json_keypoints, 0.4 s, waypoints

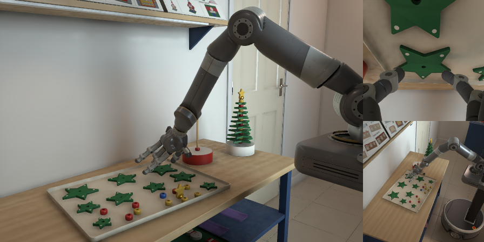R 734 215 52, 56 2 -83, -3 100 0, 68, tips 0 -47 176, 30 120 161, 0 44 178, -30 125 157. Base. Camera -318 916 482, 78 -59 -20, -60 -80 -1
{"arm": {"points": [666.9, 213.1, 151.8, 734.9, 171.1, 52.1, 732.6, 258.9, 52.3], "thumb": [0.0, -46.8, 175.9], "index": [30.3, 120.4, 160.8], "middle": [0.0, 44.3, 178.3], "ring": [-30.3, 124.7, 156.7]}, "base": [0.0, 0.0, 0.000]}

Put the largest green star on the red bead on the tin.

{"arm": {"points": [668.4, 214.6, 134.3, 735.8, 179.2, 34.5, 734.0, 252.7, 34.2], "thumb": [0.0, -39.3, 176.0], "index": [30.3, 124.6, 156.7], "middle": [0.0, 36.6, 178.4], "ring": [-30.3, 125.7, 156.7]}, "base": [-0.2, 0.0, 0.000]}
